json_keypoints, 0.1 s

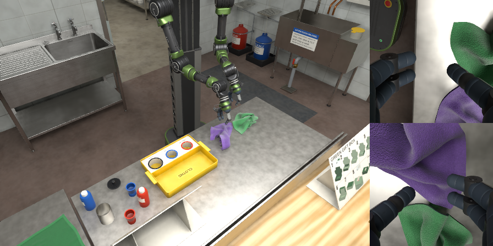R 597 -1 101, 0 0 -100, -99 -16 0, 36, tips 0 -28 146, 12 26 147, -12 26 147. L 447 156 101, 0 0 -100, 96 29 0, 36, tips 0 27 145, 12 -26 146, -12 -26 146. Base. Camera 1746 -677 1216, -71 25 -65, 35 93 -3
{"right": {"points": [597.3, -0.2, 220.9, 625.2, 3.9, 100.9, 569.5, -5.2, 100.9], "thumb": [0.0, -27.6, 145.6], "index": [11.5, 26.0, 146.7], "middle": [-11.5, 26.0, 146.7]}, "left": {"points": [446.4, 155.6, 221.1, 473.5, 163.9, 101.2, 420.2, 147.8, 101.0], "thumb": [0.0, 27.0, 145.5], "index": [11.5, -25.8, 146.1], "middle": [-11.5, -25.8, 146.1]}, "base": [0.0, 0.0, 0.000]}

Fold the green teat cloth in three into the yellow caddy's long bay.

{"right": {"points": [599.8, -1.2, 219.3, 627.7, 2.9, 99.3, 571.7, -6.3, 99.4], "thumb": [0.0, -27.3, 146.1], "index": [11.5, 26.3, 146.8], "middle": [-11.5, 26.3, 146.8]}, "left": {"points": [449.0, 154.5, 220.1, 476.2, 162.9, 100.1, 422.3, 146.6, 100.0], "thumb": [0.0, 27.3, 145.5], "index": [11.5, -26.1, 146.1], "middle": [-11.5, -26.1, 146.1]}, "base": [31.2, -31.4, 0.107]}
